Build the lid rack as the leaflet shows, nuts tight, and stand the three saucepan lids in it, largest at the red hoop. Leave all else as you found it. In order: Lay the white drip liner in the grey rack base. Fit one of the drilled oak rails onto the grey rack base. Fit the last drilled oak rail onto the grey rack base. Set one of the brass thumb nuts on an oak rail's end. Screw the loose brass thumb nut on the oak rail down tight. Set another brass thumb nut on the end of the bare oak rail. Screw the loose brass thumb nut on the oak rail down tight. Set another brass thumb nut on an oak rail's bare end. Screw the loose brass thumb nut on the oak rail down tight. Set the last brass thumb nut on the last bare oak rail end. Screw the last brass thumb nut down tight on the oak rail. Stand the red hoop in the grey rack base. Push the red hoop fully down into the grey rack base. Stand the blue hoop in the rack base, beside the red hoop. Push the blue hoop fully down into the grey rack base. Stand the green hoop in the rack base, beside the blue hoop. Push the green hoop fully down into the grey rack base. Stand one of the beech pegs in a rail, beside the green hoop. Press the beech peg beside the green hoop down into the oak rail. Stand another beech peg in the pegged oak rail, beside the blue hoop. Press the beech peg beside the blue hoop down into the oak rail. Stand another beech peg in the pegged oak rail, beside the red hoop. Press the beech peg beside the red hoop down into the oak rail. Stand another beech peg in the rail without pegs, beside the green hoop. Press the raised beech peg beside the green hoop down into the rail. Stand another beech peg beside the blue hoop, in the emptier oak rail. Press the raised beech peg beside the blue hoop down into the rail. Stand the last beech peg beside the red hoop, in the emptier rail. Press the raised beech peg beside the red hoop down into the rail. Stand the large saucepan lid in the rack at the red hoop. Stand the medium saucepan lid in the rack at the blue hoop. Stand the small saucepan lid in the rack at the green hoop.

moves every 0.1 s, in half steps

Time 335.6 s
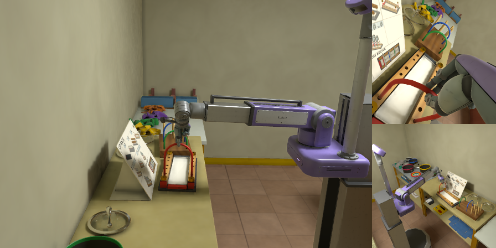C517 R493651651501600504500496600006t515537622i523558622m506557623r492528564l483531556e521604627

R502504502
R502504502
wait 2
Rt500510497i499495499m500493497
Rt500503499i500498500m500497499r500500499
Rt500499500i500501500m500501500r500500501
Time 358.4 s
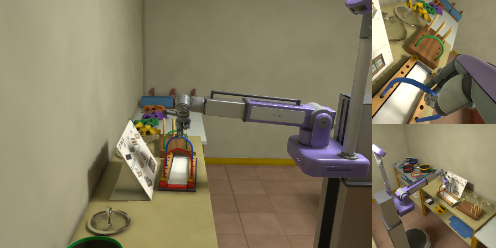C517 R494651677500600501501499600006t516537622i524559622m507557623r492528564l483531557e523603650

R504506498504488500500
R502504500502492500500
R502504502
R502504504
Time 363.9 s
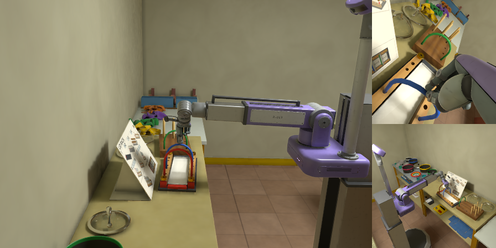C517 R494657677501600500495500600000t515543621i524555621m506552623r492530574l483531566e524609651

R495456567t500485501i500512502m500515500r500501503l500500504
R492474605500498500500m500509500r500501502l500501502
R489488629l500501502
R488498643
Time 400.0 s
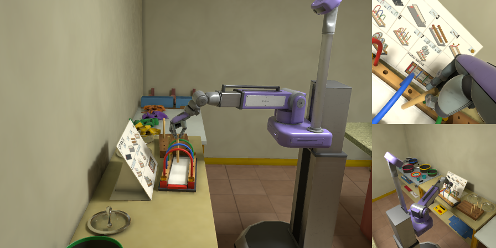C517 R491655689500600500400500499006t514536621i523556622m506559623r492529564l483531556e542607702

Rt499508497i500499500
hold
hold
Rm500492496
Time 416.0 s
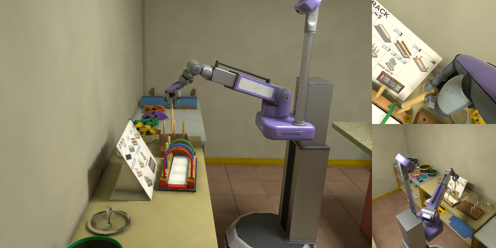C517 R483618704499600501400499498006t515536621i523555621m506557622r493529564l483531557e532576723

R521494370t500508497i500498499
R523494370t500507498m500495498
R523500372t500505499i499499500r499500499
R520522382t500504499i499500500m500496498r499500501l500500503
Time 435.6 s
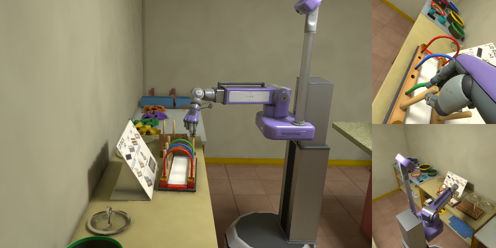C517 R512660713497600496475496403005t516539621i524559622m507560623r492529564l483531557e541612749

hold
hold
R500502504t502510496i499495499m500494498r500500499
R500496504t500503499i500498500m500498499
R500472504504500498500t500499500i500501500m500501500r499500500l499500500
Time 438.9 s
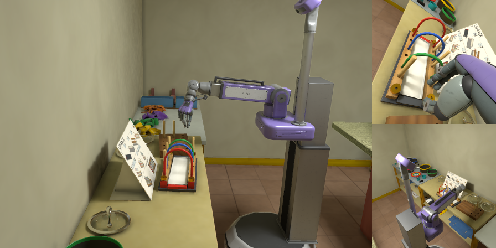C517 R504654741500600499461500408024t515528622i524567623m507567622r491532578l482532570e536606767

R454506642502526502500
R453508638502526502500
R451508638502526500500
R452506640502526500500
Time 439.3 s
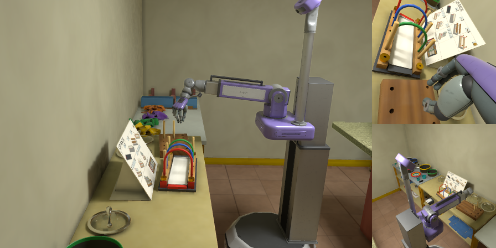C517 R494656768501600500445500416023t515528622i524567623m507567622r491532578l482532570e532608788

R454506640502526500500
R453506638502526502500
R458506621502522502500
R467504597502518500500
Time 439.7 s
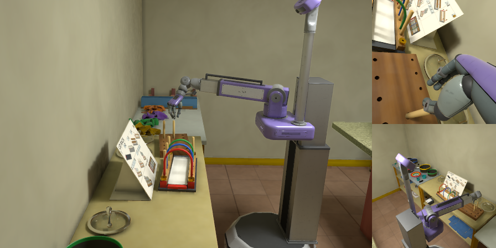C517 R486657791500600500434500425023t515528622i524567623m507567622r491532578l482532570e526608808

R480502562500512500500
R492500529
hold
hold
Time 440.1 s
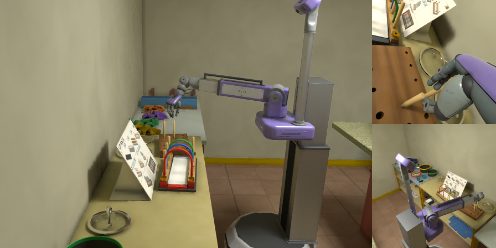C517 R483657799500600500430500429023t515528622i524567623m507567622r491532578l482532570e524609814

hold
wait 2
R502500498
hold
hold
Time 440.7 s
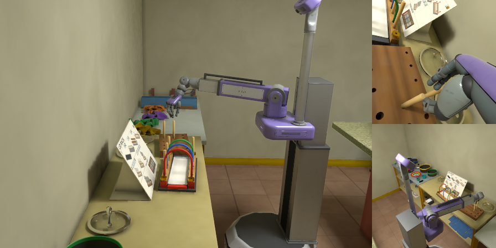C517 R483657799500600500430500429023t515528622i524567623m507567622r491532578l482532570e524609813

hold
R502524502
R504550502
R504558500
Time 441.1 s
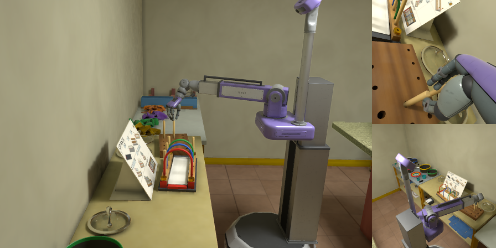C517 R484662799500600500430500429023t515528622i524567623m507567622r491532578l482532570e524613814

R502548500502500502500
R502526500
hold
R502498500
hold
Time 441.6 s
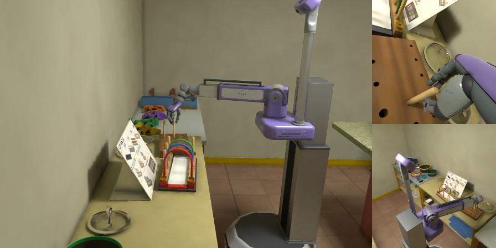C517 R484669799500600501430500429023t515528622i524567623m507567622r491532578l482532570e525618813

hold
Rt500503500i500495499m500497500
Rt500505500i500493499m500496500
hold
Rt500504500m500496501
Rt500504500i500498500m500496501
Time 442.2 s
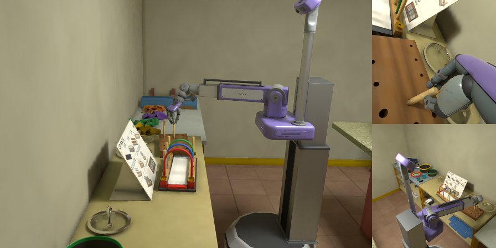C517 R484669799500600501430500429013t515533622i524560622m507563623r491532578l482532570e525618813

Rt500504500m500495500
Rt500503499i500501500m499498499
Rt501509496i499498499m499495497r501499497l501500498
Rt501515494i499495499m499492496r501499496l502499496
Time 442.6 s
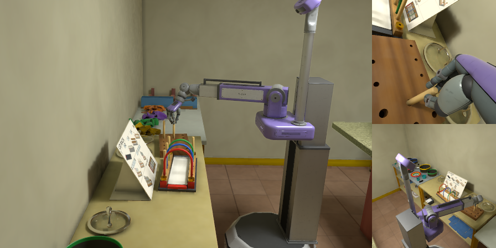C517 R484669799500600501430500429008t516536621i524559622m506560623r491532578l482532570e525618813

Rt501515494i499493498m500491496
R500486502t500511495i499494498m500493497r500499496l502500496
R502464502t500508497i499496499m500494498r500499496l502499496
R502440500r500499496
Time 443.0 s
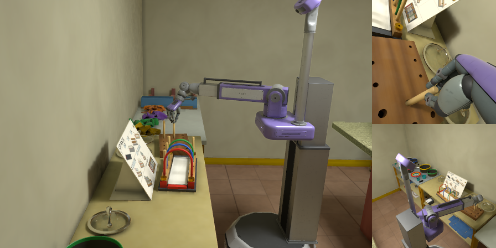C517 R484666799500600501430500429006t516538621i524558622m506559622r492530574l484531565e525616813

R504426496r500499496l501499496
R506424470r500499496
R513430427t500510496r500499496l500500497
R520440390t500511496i499495499m499493497r500499496
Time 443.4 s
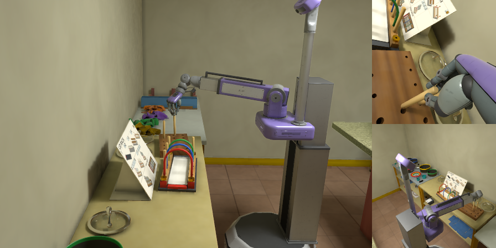C517 R485652792499600501430500429007t516537621i523559622m506559623r492529570l484530560e526604808

R525446374t500513495i499494499m499492497r500499496l500500498
R527450370t500514494i499494498m500492496r500499496l500501498
R525450370t501515494i499493498m500490496
R525450372r500500497l500501499
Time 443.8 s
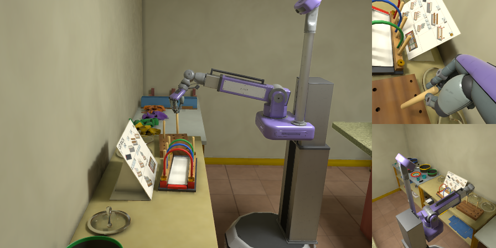C517 R489642767500600501430501429006t515538621i523558622m506559623r492528566l483531557e531596786

R525450372
R525450370
R525452372
R525450370t500513495i499494498m500491496r499501498
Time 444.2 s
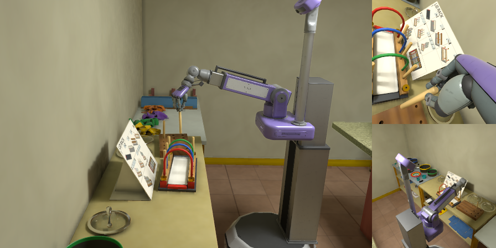C517 R494632741500600502430501429006t515538621i524558622m506559623r492528565l483531556e535588765

R525450372t500512496i499495499m500492497
R525452370t500511496
R525454370t501514495i498494498m499491496
R525472372t500511496i499495499m499492497
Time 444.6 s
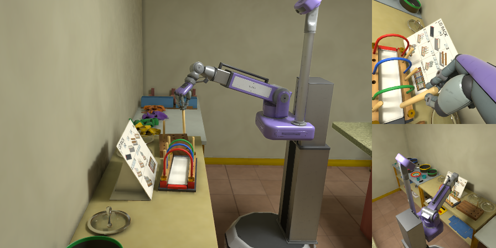C517 R499623715500600502430501429006t515537621i524557622m507559623r492529564l483531556e539580744

R523498372t500509497i499497499m499494497
R521542392m500493497
R515588423t500508497m500494497
R511618455t500507498i499498499m500495498
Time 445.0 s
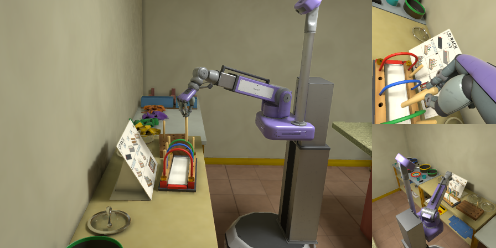C517 R503629692500600502430501429006t515537621i523558622m506559623r492529564l483531556e541586726

R508626469
R506612477t500506498l501500501
R505586490498500500500t500507498
R504554498l501500502
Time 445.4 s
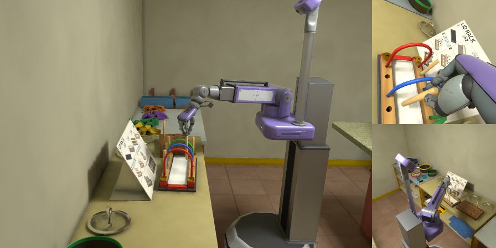C517 R504652687500600501430501429007t515537622i523558622m506559623r492529564l483531556e543604722

R502522502
Rt500506498i500499500m500496499r500501499
Rt500504499r500501500l501500503
Rr500501502l501500504
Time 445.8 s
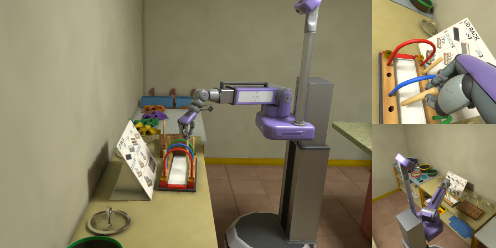C517 R504655687500600500430500429007t515537622i523558622m506559623r492529565l483531557e543607722

Rm500497499l500500504
Rt500504499i500499500r500500502l500500504
Ri500499500l500500504
R500498504i500501500r500500501
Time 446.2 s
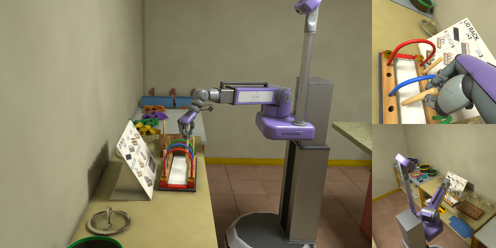C517 R504655687500600500430500429008t515536622i524558622m506559624r492530569l483531561e543607722

Rt500503499r499500501l501500503
Rt500502499m500498499r499500502l501500503
Rr499500502l500501503
Rt500503499i500499500
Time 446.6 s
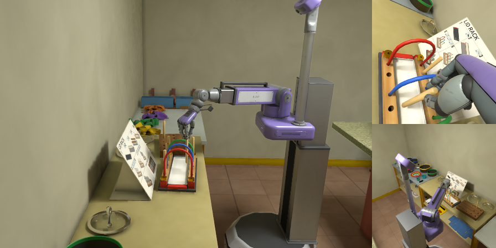C517 R504655687500600500430500429009t515536622i523559622m506560623r492530572l482531564e543607722

Rt500504499m500497499
Rl501500501
hold
hold
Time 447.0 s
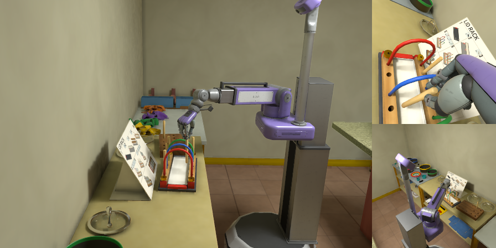C517 R504655687500600500430500429008t515536622i524559622m507560624r491530573l482531565e543607722

Rr500500499
hold
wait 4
R518502501
R534508498500500502500
